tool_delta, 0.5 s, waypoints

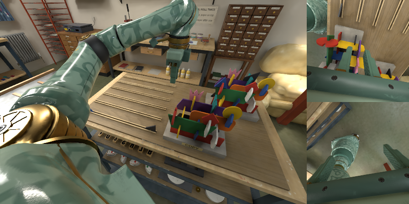R 413 231 -88, 0 100 0, 69 0 -72, 110. L 83 241 426, 1 100 0, 36 -1 93, 26. Base. Head 46 41. Camera 524, 0 66 76, 100 0 0

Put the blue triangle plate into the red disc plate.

R500500500500500500500 L686462557501500500500 B500500500
